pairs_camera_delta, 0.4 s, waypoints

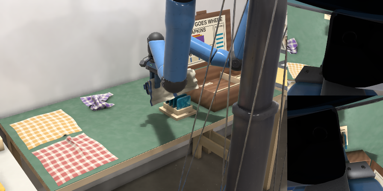R 148 -83 1774, 1 91 42, -59 -34 73, 21. L 57 -54 1714, 0 90 43, 59 34 -73, 23. Base. Camera 1678, -1 -91 -42

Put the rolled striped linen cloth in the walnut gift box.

R: position x=+0 y=+0 z=+1 rotation rx=+0.3 ry=+0.2 rz=-0.1 grip=-3 | L: position x=+0 y=+1 z=+0 rotation rx=+0.1 ry=+0.2 rz=-0.2 grip=-4 | base forward=-1 left=-18 turn_left=+0.0
